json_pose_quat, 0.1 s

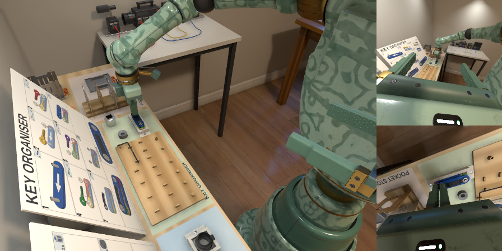R 452 -506 44, 0 0 -100, 10 99 0, 5. L 341 18 354, 21 -97 -7, -97 -21 -12, 110. Base. Camera 613 134 577, -37 -63 -69, -87 50 1
{"right": {"position": [0.452, -0.506, 0.044], "rotation": [0.000, 0.051, 0.999, -0.001], "gripper": 0.005}, "left": {"position": [0.341, 0.018, 0.354], "rotation": [0.393, 0.540, -0.493, 0.558], "gripper": 0.110}, "base": [0.000, 0.000, 0.000]}

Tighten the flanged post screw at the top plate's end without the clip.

{"right": {"position": [0.452, -0.506, 0.043], "rotation": [0.001, 0.050, 0.999, -0.001], "gripper": 0.020}, "left": {"position": [0.341, 0.017, 0.354]}}
